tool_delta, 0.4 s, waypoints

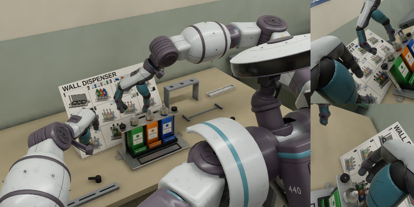R -95 659 1057, 1 100 1, -99 1 14, 61, tips 21 16 153, 33 101 155, 9 94 154. L -221 658 884, 10 87 49, -18 50 -85, 27, tips 22 -25 153, 22 -91 155, 8 -54 92. Base. Camera 1671, -1 52 85, 100 2 0

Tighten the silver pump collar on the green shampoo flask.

R500501501500501449478t500512500i500488500m500493500 L500500500500500500499t500500500i500500500m500500500 B500500500
